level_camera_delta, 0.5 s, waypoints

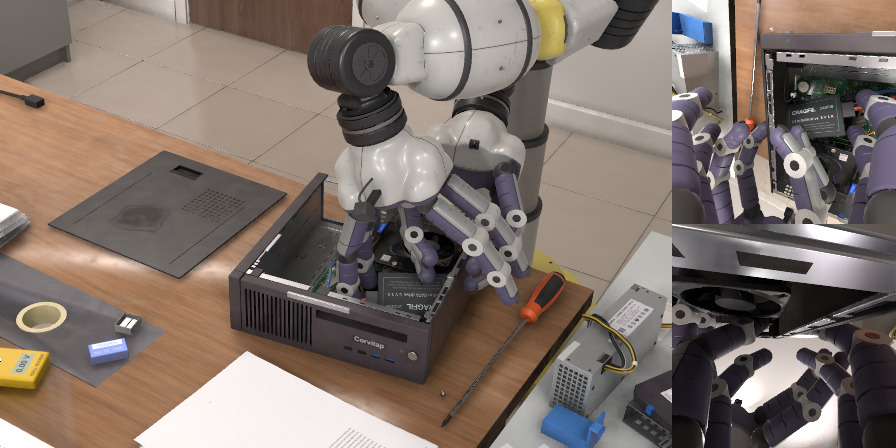R 178 827 1159, -21 50 -84, 98 5 -21, 39, tips 29 -33 234, 29 32 234, -29 32 234, -29 -32 234. L 152 840 1137, 36 93 -10, -85 37 37, 202, tips 30 116 235, 29 -115 234, -29 -115 235, -29 116 234. Camera 930, 1 55 84, 100 -2 0

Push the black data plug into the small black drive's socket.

R499499500500500500499t500500501i500500500m500500500r500500500 L504500500500500500499t500500499m500499500r500500500
